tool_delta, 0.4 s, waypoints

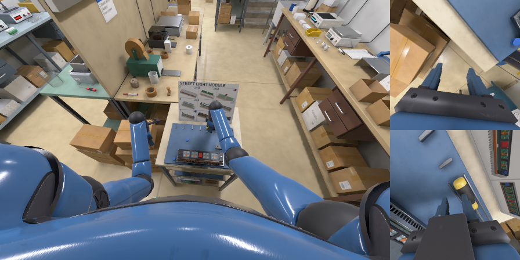R 117 781 504, 0 100 0, 46 0 89, 33. L -292 748 398, 0 100 0, 46 0 -89, 60. Base. Camera 845, 0 84 54, 100 0 0

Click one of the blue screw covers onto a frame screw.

R579412499500500587500 L499500500500500500500 B500500500
